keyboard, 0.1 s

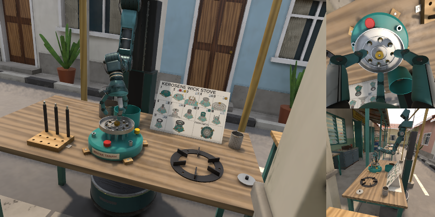R -171 414 936, 0 100 0, -47 0 88, 75, tips 0 -45 152, 38 22 153, -41 24 152. Base. Camera 595, 4 36 93, 99 -12 0

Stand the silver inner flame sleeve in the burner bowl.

> a12 r22 s6 e1 z4
